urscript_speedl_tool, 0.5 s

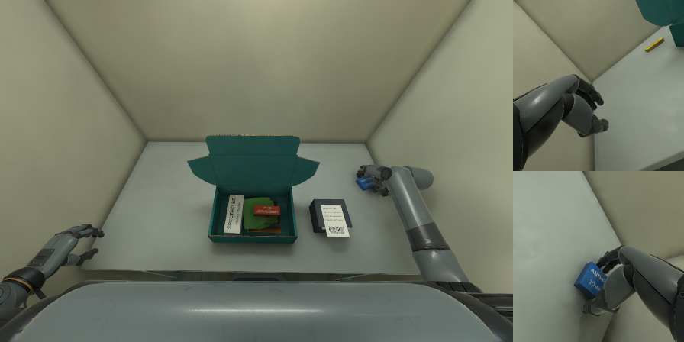R 505 659 412, 21 97 7, -33 0 94, 74, tips 17 2 123, 28 92 125, 6 92 125, -13 40 67. L -497 557 126, 0 94 35, 0 35 -94, 29, tips 17 -24 123, 26 -70 124, 6 -70 124, -15 -70 121. Base. Head 0 54. Camera 678, 0 81 58, 100 0 0

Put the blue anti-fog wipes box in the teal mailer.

speedl(in_tool([0.001, 0.000, -0.001, 0.00, 0.00, 0.00]), a=5) # right
rq_move(139) # right
set_thumb([0.000, 0.033, 0.000]) # right
set_index([-0.002, -0.030, 0.000]) # right
set_middle([0.000, -0.034, 0.000]) # right
set_ring([0.000, 0.000, 0.000]) # right
speedl(in_tool([0.000, 0.000, 0.000, 0.00, 0.00, 0.00]), a=5) # left
rq_move(176) # left
set_thumb([0.000, 0.000, 0.000]) # left
set_index([0.000, 0.000, 0.000]) # left
set_middle([0.000, 0.000, 0.000]) # left
set_ring([0.000, 0.000, 0.000]) # left
set_base([0.000, 0.000, 0.000])
set_head([0.00, 0.00])
